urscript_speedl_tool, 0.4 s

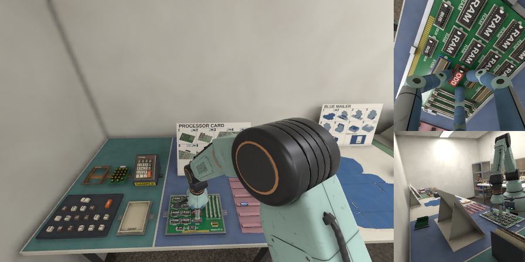R 1 660 344, 0 100 -1, -3 1 100, 28, tips 0 -22 147, 18 12 146, -18 11 146. Base. Camera 690, 0 56 83, 100 0 0

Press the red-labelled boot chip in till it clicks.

speedl(in_tool([0.000, 0.000, -0.023, 0.00, 0.00, 0.00]), a=5)
rq_move(204)
set_thumb([0.000, 0.000, 0.000])
set_index([0.002, 0.000, 0.000])
set_middle([-0.002, 0.000, 0.000])
set_base([0.000, 0.000, 0.000])
